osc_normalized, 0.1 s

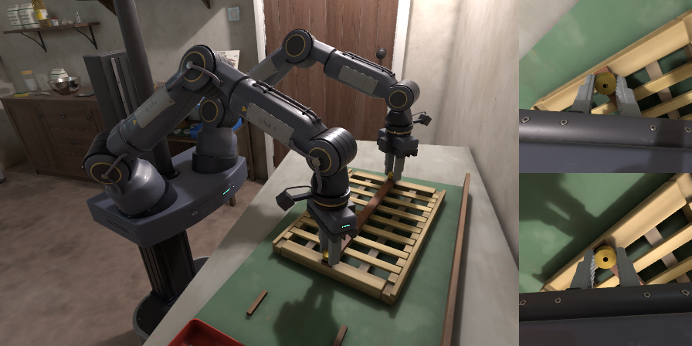R 602 -99 59, 0 0 -100, -79 61 0, 27. L 619 290 59, 0 0 -100, 78 -63 0, 27. Base. Camera 804 -559 506, -55 70 -46, 81 58 -9

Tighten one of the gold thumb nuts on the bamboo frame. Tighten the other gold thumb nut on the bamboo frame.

[0.000, 0.002, -0.001, 0.000, 0.000, -0.294, 0.76, 0.005, -0.002, 0.000, -0.001, 0.001, -0.309, 0.76, 0.000, 0.000, 0.000]
